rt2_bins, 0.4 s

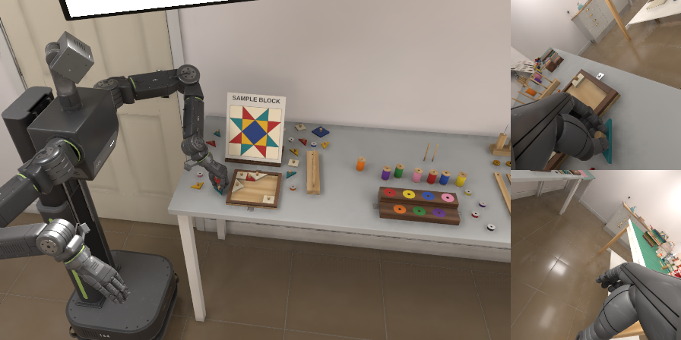R 356 -522 219, 0 0 -100, 98 -21 0, 81, tips 13 -10 103, 18 89 104, 3 90 105, -11 90 102, -24 88 86. L 497 105 26, 1 0 -100, -99 16 -1, 5, tips 13 -29 104, 20 -46 105, 5 -48 105, -8 -34 51, -18 -33 47. Base. Camera 845 -1132 1200, -12 75 -65, 99 15 -1

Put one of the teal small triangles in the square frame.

0 128 128 128 128 128 128 0 128 128 128 128 128 128 128 128 128 128 128 128 128 128 128 132 131 155 128 128 128 255 128 128 128 128 128 128 128 128 128 127 127 127 128 127 127 128 128 128
